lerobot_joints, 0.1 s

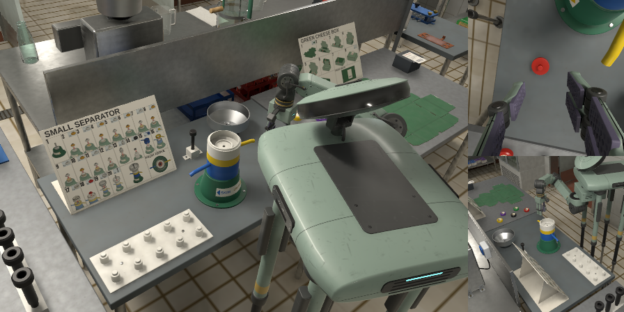R joints 74 107 -55 127 -54 105 -65, 525 -23 216, 0 0 -100, 79 62 0, 50. Torso joints 606. Base. Camera -557 498 1130, 72 -24 -65, -26 -96 8
{"j1.pos": 74.2, "j2.pos": 107.2, "j3.pos": -55.2, "j4.pos": 127.3, "j5.pos": -54.0, "j6.pos": 104.7, "j7.pos": -64.8, "grip.pos": 41, "t1.pos": 605.6, "forward.pos": 0.0, "left.pos": 0.0, "turn_left.pos": 0.0}

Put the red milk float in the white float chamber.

{"j1.pos": 79.1, "j2.pos": 104.9, "j3.pos": -61.4, "j4.pos": 132.6, "j5.pos": -59.5, "j6.pos": 99.3, "j7.pos": -68.3, "grip.pos": 25, "t1.pos": 605.8, "forward.pos": -0.2, "left.pos": 0.0, "turn_left.pos": 0.0}
